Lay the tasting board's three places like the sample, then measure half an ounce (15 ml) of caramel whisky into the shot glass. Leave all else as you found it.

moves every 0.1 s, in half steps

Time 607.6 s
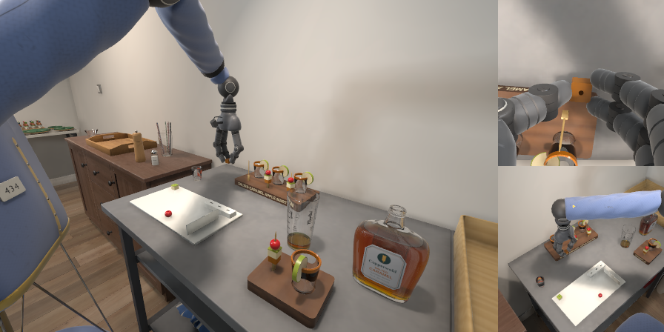C519 R485565466499600500428499569015t500480676i515518678m485517678e461454360

R584472560501504496500e480516578
R578474557e477518579
R560482546e481518568
R540486531
R518494515
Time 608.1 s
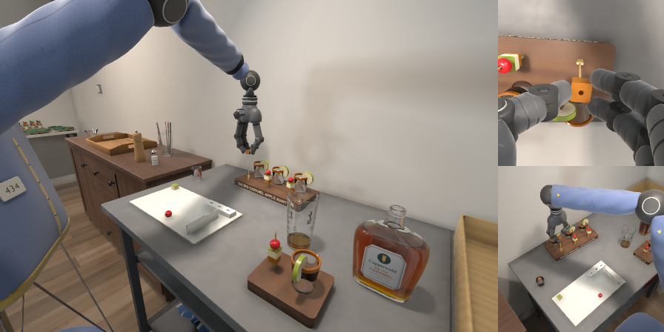C519 R503560479499600500429500570015t500480676i515518678m485517678e455457377

R503496505
hold
hold
R492512497500498500500
R487524492500494500500
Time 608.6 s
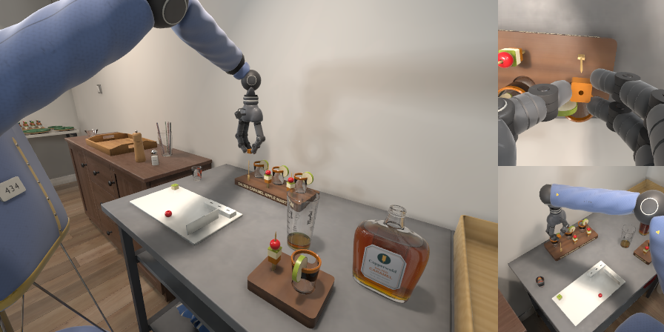C519 R504560479500600500429500570015t500480676i515518678m485517678e456457377

R489528492
R495524495
R496524499
R496528501
R496540501
